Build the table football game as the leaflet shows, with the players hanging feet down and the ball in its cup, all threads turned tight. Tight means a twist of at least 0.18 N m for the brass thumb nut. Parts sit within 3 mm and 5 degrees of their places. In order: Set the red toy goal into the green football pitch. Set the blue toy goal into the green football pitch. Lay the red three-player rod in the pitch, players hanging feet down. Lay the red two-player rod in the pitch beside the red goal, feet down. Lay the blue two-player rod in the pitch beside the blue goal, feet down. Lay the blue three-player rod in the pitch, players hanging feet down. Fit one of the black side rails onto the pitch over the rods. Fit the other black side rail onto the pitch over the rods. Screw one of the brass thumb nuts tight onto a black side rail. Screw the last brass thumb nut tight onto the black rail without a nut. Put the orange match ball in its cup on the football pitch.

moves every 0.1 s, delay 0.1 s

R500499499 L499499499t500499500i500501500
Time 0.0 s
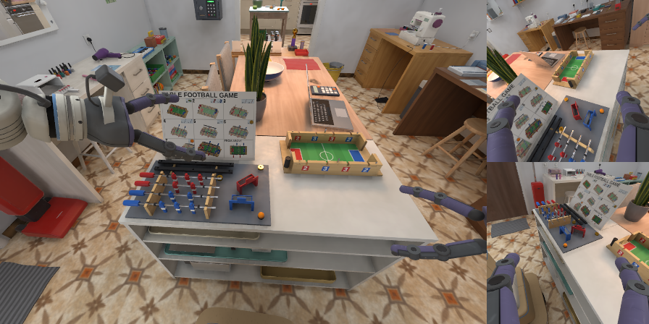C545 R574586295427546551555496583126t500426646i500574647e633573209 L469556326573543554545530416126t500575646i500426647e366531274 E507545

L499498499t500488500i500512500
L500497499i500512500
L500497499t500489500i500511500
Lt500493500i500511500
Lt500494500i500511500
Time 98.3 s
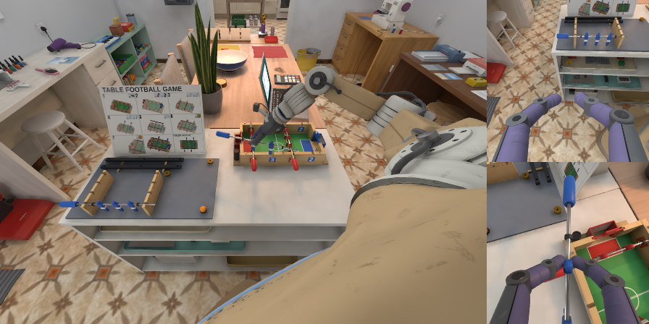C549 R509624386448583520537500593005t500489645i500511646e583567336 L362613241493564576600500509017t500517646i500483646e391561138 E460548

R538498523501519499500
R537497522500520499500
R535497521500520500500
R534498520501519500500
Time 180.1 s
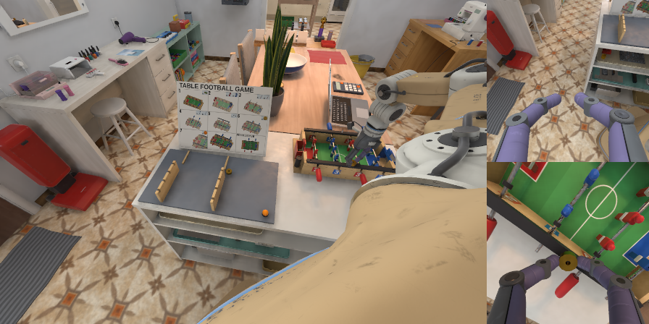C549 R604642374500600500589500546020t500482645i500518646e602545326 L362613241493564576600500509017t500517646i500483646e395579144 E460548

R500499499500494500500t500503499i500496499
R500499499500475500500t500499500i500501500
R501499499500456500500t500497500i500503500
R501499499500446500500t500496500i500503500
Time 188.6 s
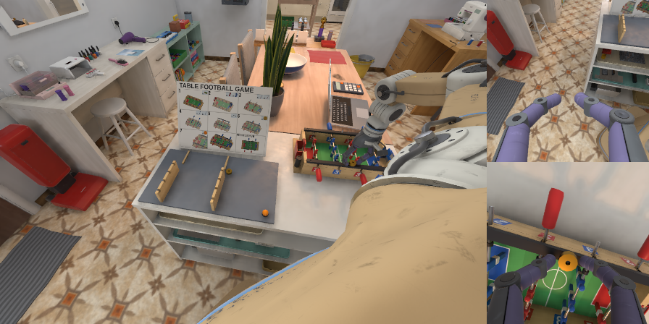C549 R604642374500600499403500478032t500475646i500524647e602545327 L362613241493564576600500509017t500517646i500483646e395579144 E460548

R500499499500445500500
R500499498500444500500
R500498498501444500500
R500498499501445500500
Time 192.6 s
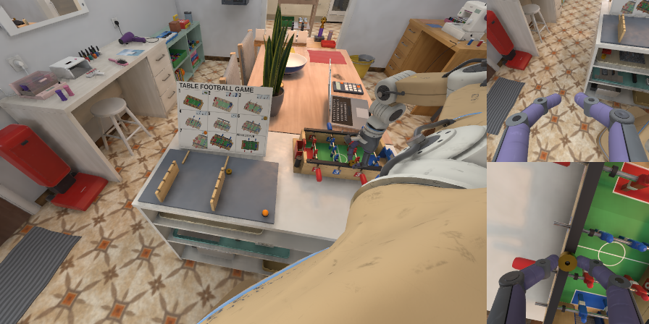C549 R603642374499600500502500600020t500481645i500517646e602545327 L362613241493564576600500509017t500517646i500483646e395579144 E460548

R500498498500555500500
R500498498500552500500
R500498499500533500500
R500498499500512500500
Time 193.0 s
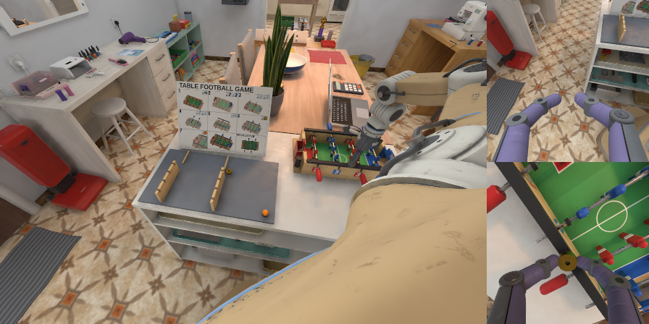C549 R604642374499600500574500567020t500481645i500517646e602544327 L362613241493564576600500509017t500517646i500483646e395579144 E460548

hold
hold
R500498498500498500500t500508498i500488496
R500498498500494500500t500503499i500496499
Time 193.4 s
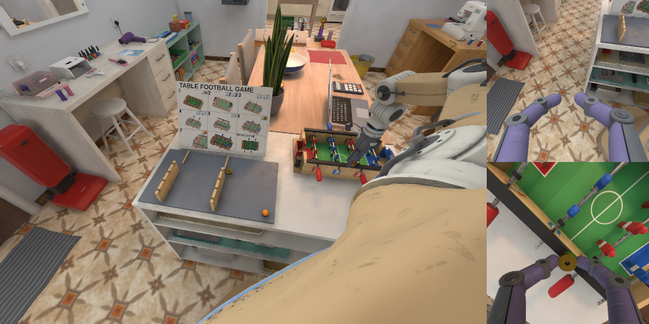C549 R604642374499600500581500559020t500481646i500517646e602545327 L362613241493564576600500509017t500517646i500483646e395579144 E460548

R500498499500476500500t500499500i500501500
R500498499501457500500t500497500i500503500
R500498498501448500500t500495500i500504500
R500498498500446500500
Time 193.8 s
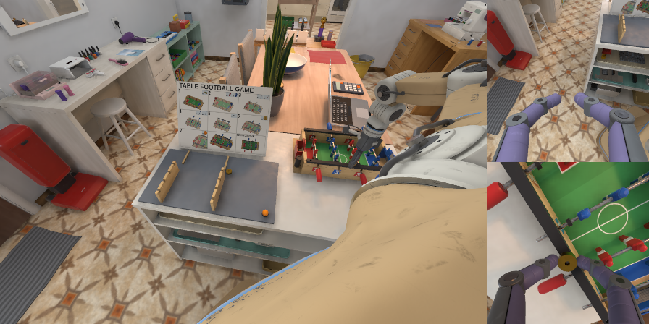C549 R604642374500600500557500582023t500479646i500519647e602544327 L362613241493564576600500509017t500517646i500483646e395579144 E460548

R500498499500445500500t500499500
R500499499500446500500i500502500
R500498499500445500500t500501500i500502500
R500498498500446500500t500499500
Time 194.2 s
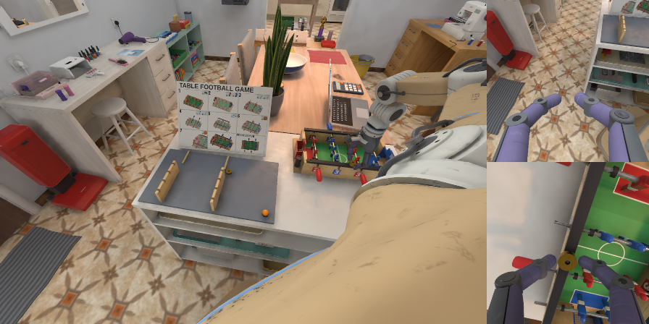C549 R604642374500600500481500598029t500476646i500522647e602544327 L362613241493564576600500509017t500517646i500483646e395579144 E460548

R500498498500445500500
R500498499500446500500
R500499499500446500500
R500499499500446500500
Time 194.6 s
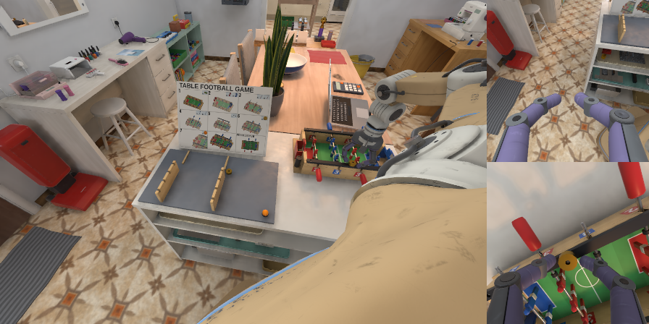C549 R604642374500600499417500555032t500476646i500524647e602545327 L362613241493564576600500509017t500517646i500483646e395579144 E460548

R500498499500445500500
R500498499501446500500
R500499498501446500500
R500498498500445500500
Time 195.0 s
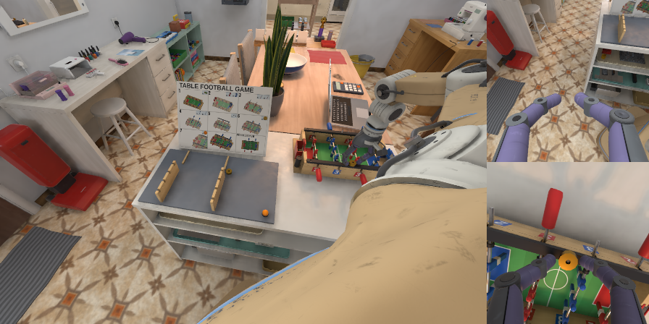C549 R604642374500600500402500480032t500476646i500524647e602545327 L362613241493564576600500509017t500517646i500483646e395579144 E460548

R500498499500445500500
R500498499500445500500
R500499498500446500500
R500498498500446500500
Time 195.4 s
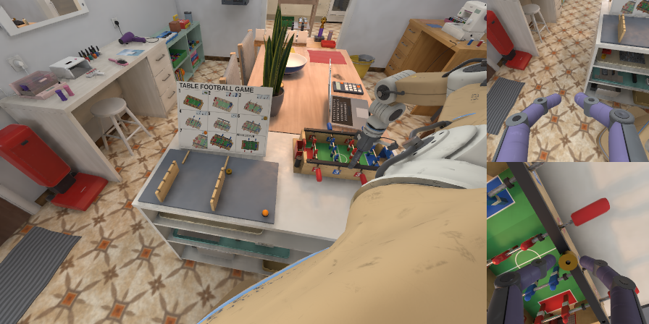C549 R604642374500600500447500415032t500476646i500524647e602544327 L362613241493564576600500509017t500517646i500483646e395579144 E460548

R500498499500446500500
R500498499500446500500
R500499499500446500500
R500499499500445500500
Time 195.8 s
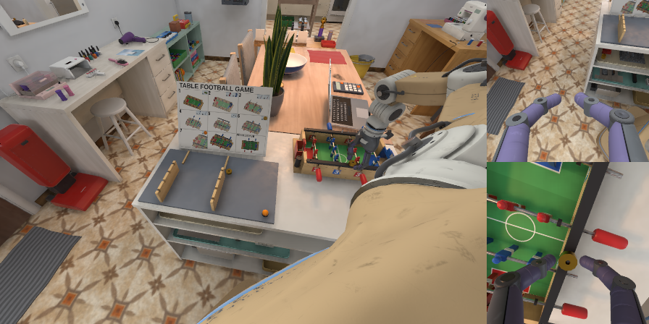C549 R604642374500600500522500403032t500476646i500524647e602545327 L362613241493564576600500509017t500517646i500483646e395579144 E460548

R500498499500445500500
R500498498500448500500t500505500i500494500
R500498498501466501500
R500499499501484501500
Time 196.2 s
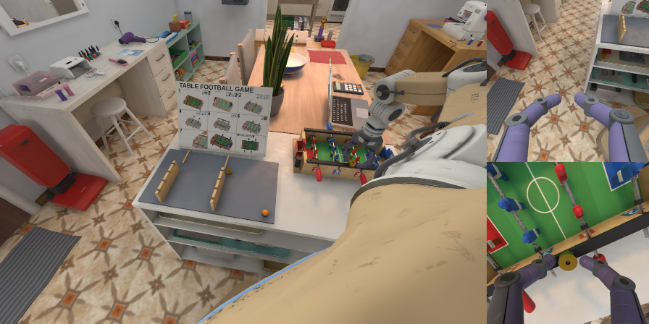C549 R604642374501600500584499446030t500476646i500523647e602544327 L362613241493564576600500509017t500517646i500483646e395579144 E460548

R501498499500495500500t500505500i500494500
R500498499500497500500t500502499i500495498
R500499499500497500500t500506498i500489496
R500499499500501500500t500510496i500483493
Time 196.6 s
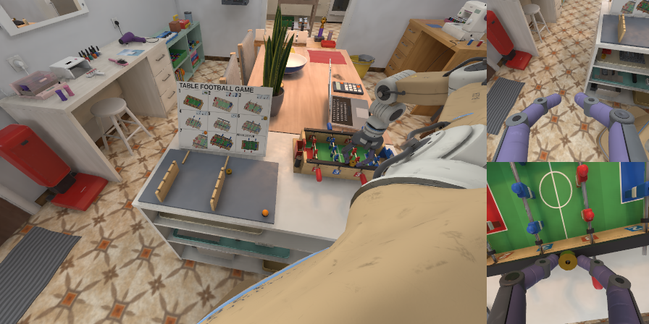C549 R604642374500600500592500461023t500480646i500519648e602544327 L362613241493564576600500509017t500517646i500483646e395579144 E460548

R500498499500521500500t500511496
R500498499500542500500t500511496i500483493
R500498499500552500500
R500498499500554499500
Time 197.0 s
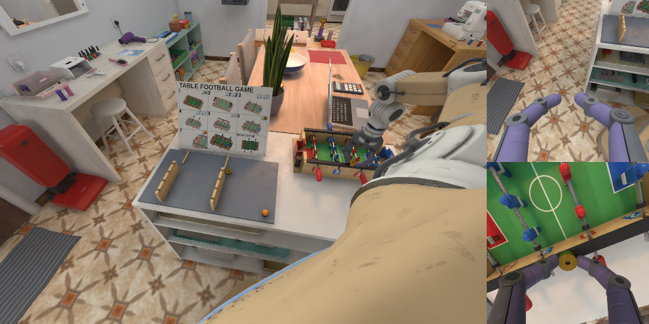C549 R604642374500600500576500436020t500481645i500518646e602544327 L362613241493564576600500509017t500517646i500483646e395579144 E460548

R500498499500556499500i500484494
R500498499501556500500
R500498499501555500500
R500498499500555500500
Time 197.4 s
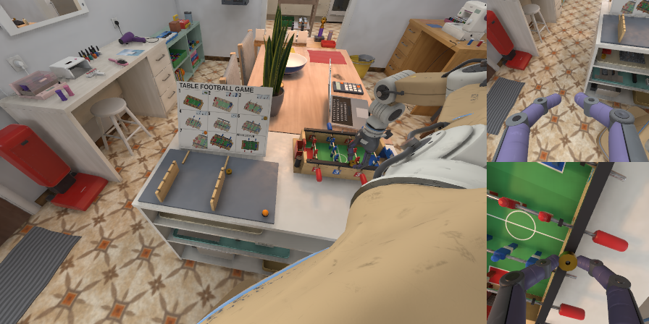C549 R604642374500600500507500400020t500482645i500518646e602544327 L362613241493564576600500509017t500517646i500483646e395579144 E460548

R500498499500556500500
R500498499500557500500
R500498499500556500500
R500498499500555500500
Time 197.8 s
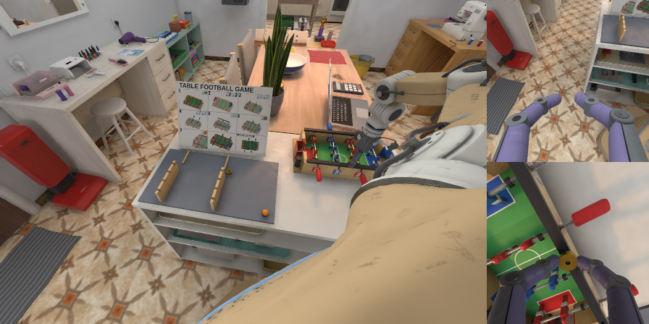C549 R604642374500600500432500427020t500482645i500518646e602545327 L362613241493564576600500509017t500517646i500483646e395579144 E460548

R500498499500554500500
R500498499500556500500
R500498498500555500500
R500498498500555500500
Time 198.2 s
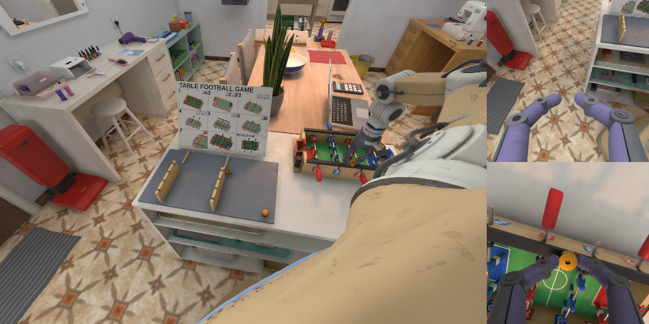C549 R603642374500600499400500499020t500482645i500518646e602545327 L362613241493564576600500509017t500517646i500483646e395579144 E460548

R500498498500556500500
R500498499500556500500
R500498498500556500500
R500498498500555500500
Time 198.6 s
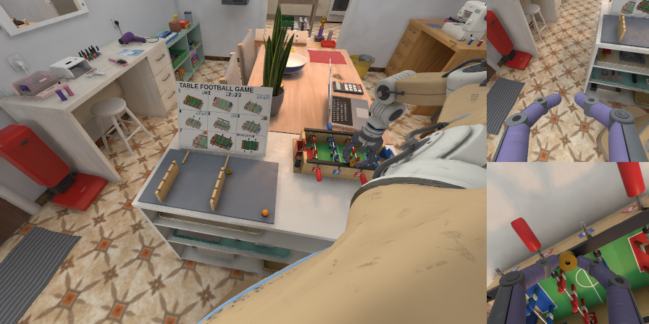C549 R604642374500600500430500572020t500482645i500517646e602545327 L362613241493564576600500509017t500517646i500483646e395579144 E460548

R500498498500555500500
R500497499500556500500
R500497499500555500500
R500498499500555500500
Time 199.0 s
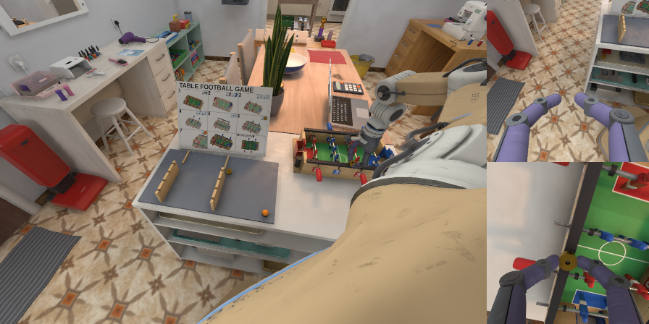C549 R604642374499600500504500600019t500482645i500517646e602544327 L362613241493564576600500509017t500517646i500483646e395579144 E460548

R500498499500555499500
R500497499500553499500
R500497499501533500500
R500498498501512500500
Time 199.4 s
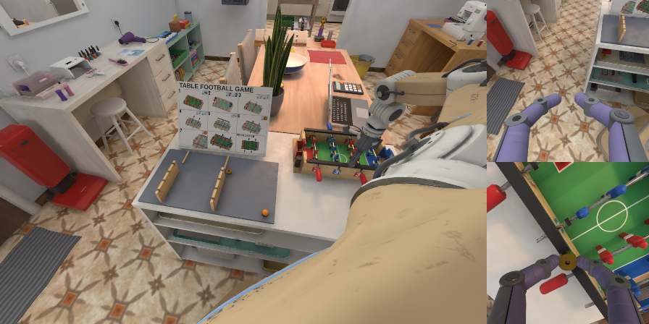C549 R604642374500600500574500567020t500481645i500517646e602545327 L362613241493564576600500509017t500517646i500483646e395579144 E460548

hold
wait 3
R500497499
R499497498
R499497498
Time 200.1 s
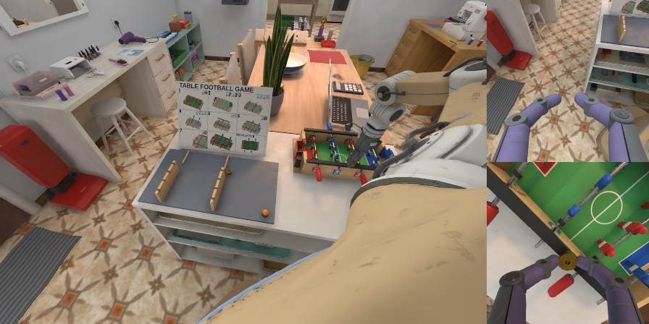C549 R604642374500600500581500559020t500481645i500517646e602544327 L362613241493564576600500509017t500517646i500483646e395579144 E460548

hold
hold
R500497498500499500500t500505498i500492497
R500497498500494500500t500499500i500499500
R500497498500476500500t500498500i500502500
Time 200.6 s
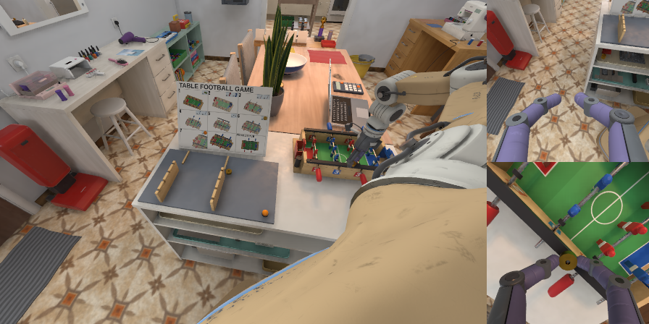C549 R603642373500600500580500560020t500481645i500518647e602543326 L362613241493564576600500509017t500517646i500483646e395579144 E460548

R500497498500457500500t500496500i500504500
R500498499500447500500t500496500
R499499499500445500500t500498500
R500499499500446500500t500499500i500502500
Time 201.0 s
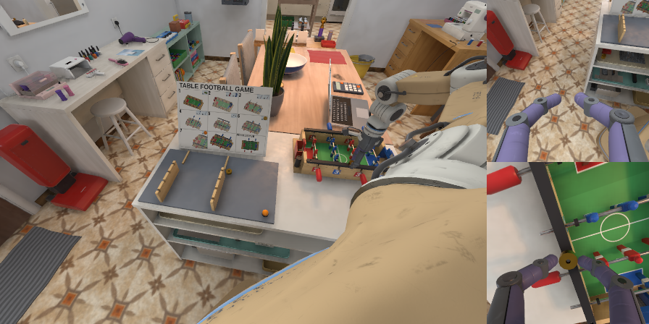C549 R604641374500600500538500592028t500477646i500521647e602543327 L362613241493564576600500509017t500517646i500483646e395579144 E460548

R500498498500446500500i500502500
R500498498500444500500t500499500
R500498499500445500500
R500499499500445500500
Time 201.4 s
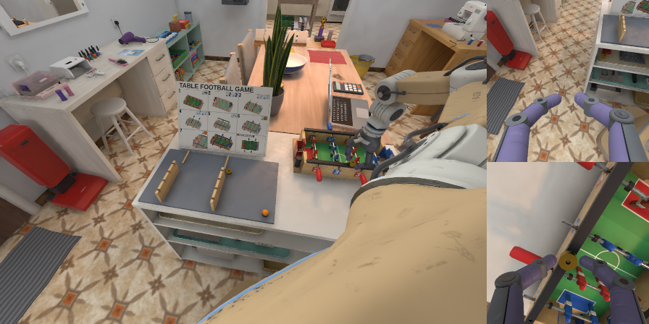C549 R603641374500600500460500592031t500476646i500524647e602543327 L362613241493564576600500509017t500517646i500483646e395579144 E460548

R500499498500444500500
R500498499500444500500
R500498499500444500500
R500499499500445500500
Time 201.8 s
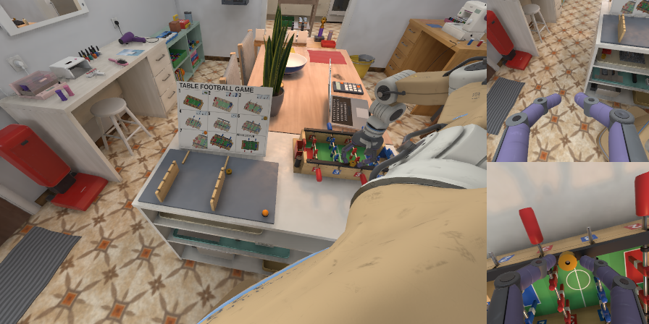C549 R603641374500600500406500534032t500476646i500524647e602544327 L362613241493564576600500509017t500517646i500483646e395579144 E460548

R501498498500444500500
R500498498500446500500
R500498499500446500500
R500498499500445500500
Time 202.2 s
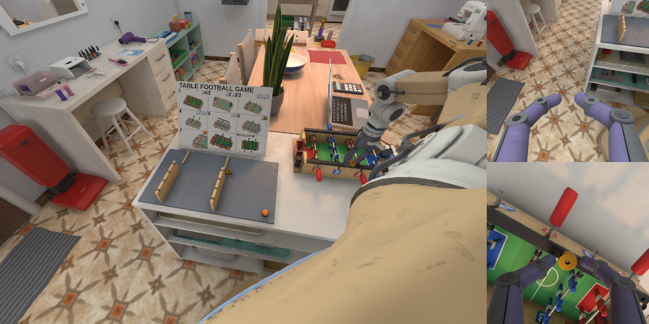C549 R603642373500600499410500456032t500476646i500524647e602544327 L362613241493564576600500509017t500517646i500483646e395579144 E460548

R500498499500444500500
R500498499501444500500
R500499498501444500500
R501499498500446500500
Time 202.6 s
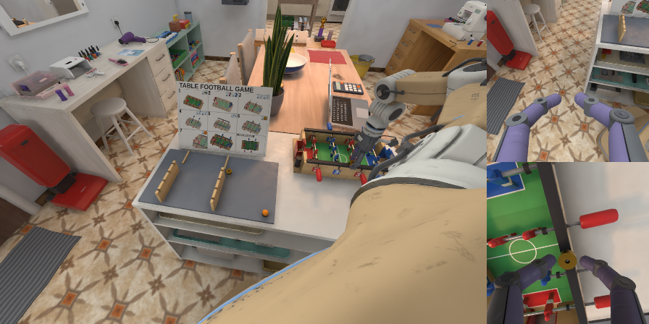C549 R603641374500600500470500405032t500476646i500524647e602544327 L362613241493564576600500509017t500517646i500483646e395579144 E460548

R500499499500445500500
R500498499500444500500
R500498499500445500500
R500498498500445500500
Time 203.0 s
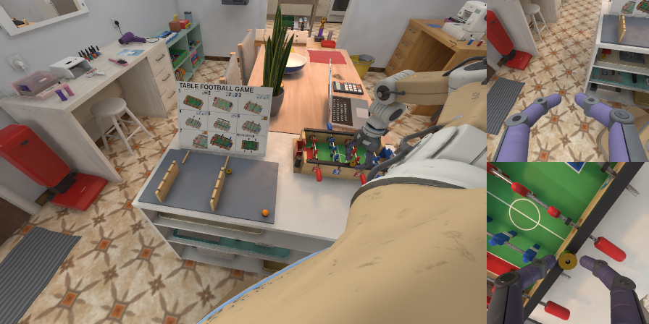C549 R603642374500600500547500412032t500476646i500524647e602543327 L362613241493564576600500509017t500517646i500483646e395579144 E460548

R500499498500449500500
R500498499500467500500
hold
hold
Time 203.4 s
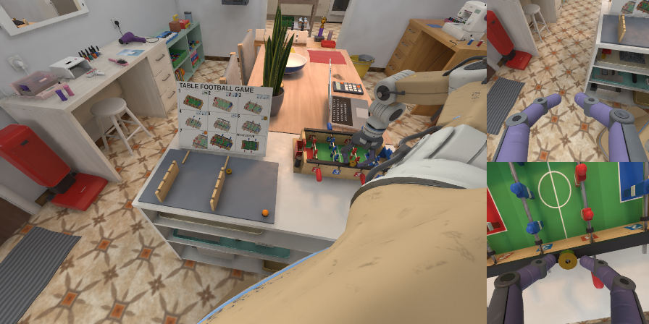C549 R603642374501600500592499461032t500476646i500524647e602543327 L362613241493564576600500509017t500517646i500483646e395579144 E460548

Rt500504501i500494500
hold
Rt500505500
Rt500506500i500494500
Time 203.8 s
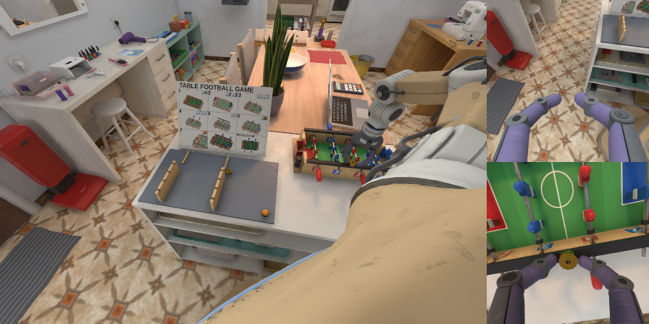C549 R603641374500600500593500462026t500478646i500520647e602543327 L362613241493564576600500509017t500517646i500483646e395579144 E460548

Rt500506500i500499500
Rt500502499i500496498
Rt500505497i500490496
Rt500509495i500483493
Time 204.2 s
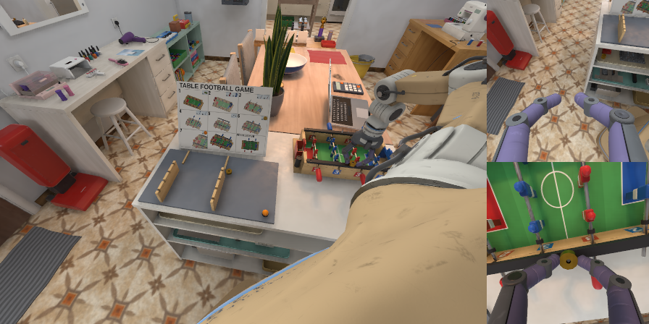C549 R603641374500600500593500462021t500482647i500519647e602543327 L362613241493564576600500509017t500517646i500483646e395579144 E460548

R500499498500503500500t500511495i500482493
R500498498501521500500t500511496
R500498498501541500500
R500498498500550500500
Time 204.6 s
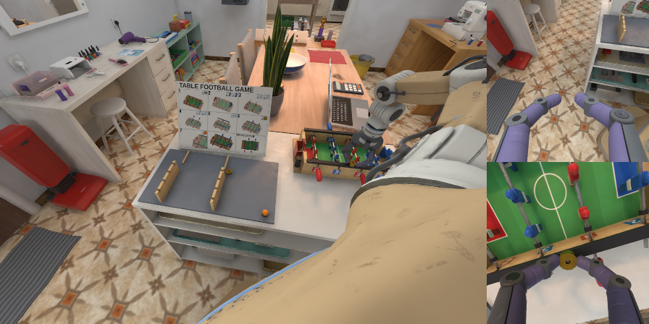C549 R603642373501600500583500444019t500482646i500518646e602543327 L362613241493564576600500509017t500517646i500483646e395579144 E460548

R500498499500553500500i500484494
R500498499500553500500
R500498498500554500500
R500498498500553500500
